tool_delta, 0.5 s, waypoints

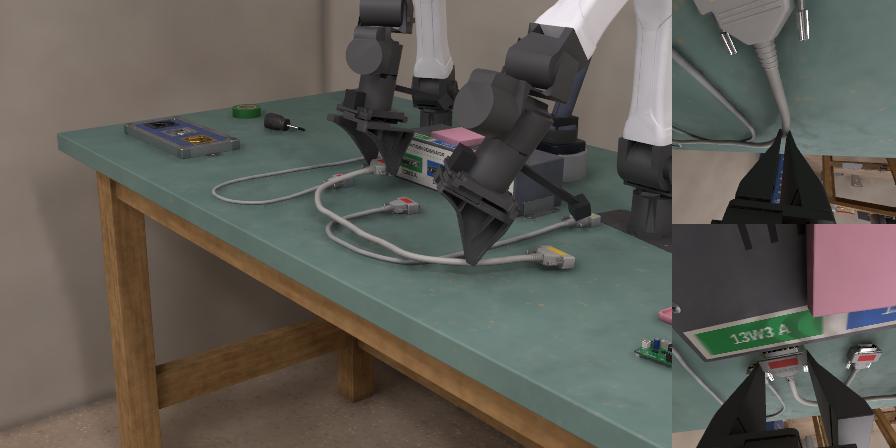R 76 420 1511, -18 98 -11, 57 1 -82, 53. L 170 430 1121, -51 86 5, 2 8 -100, 8. Camera 1261, 0 33 95, 100 1 0

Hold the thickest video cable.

R517499496499500500490 L500500500500500500492
